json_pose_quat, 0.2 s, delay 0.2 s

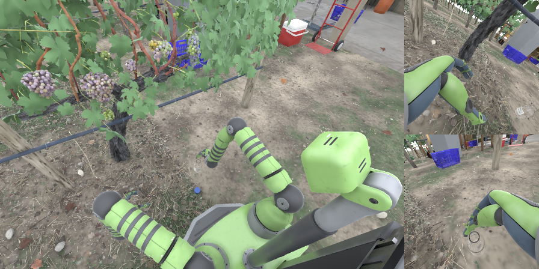R 696 -210 211, 54 29 -79, 47 -88 0, 3, tips 16 25 147, 16 51 144, 6 35 74. L 600 291 228, 26 -81 -53, -95 -31 0, 103, tips 15 18 143, 23 -99 143, 6 -100 144. Camera 29 299 1438, 51 -40 -76, -56 -83 6
{"right": {"position": [0.696, -0.210, 0.211], "rotation": [0.080, -0.918, -0.227, -0.315], "gripper": 0.003, "thumb": [0.016, 0.025, 0.147], "index": [0.016, 0.051, 0.144], "middle": [0.006, 0.035, 0.074]}, "left": {"position": [0.600, 0.291, 0.228], "rotation": [0.286, 0.706, -0.515, 0.392], "gripper": 0.103, "thumb": [0.015, 0.018, 0.143], "index": [0.023, -0.099, 0.143], "middle": [0.006, -0.100, 0.144]}}

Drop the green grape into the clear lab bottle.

{"right": {"position": [0.692, -0.217, 0.178], "rotation": [0.074, -0.918, -0.225, -0.318], "gripper": 0.000, "thumb": [0.015, 0.031, 0.147], "index": [0.016, 0.045, 0.142], "middle": [0.007, 0.035, 0.069]}, "left": {"position": [0.600, 0.292, 0.227], "thumb": [0.015, 0.018, 0.142]}}
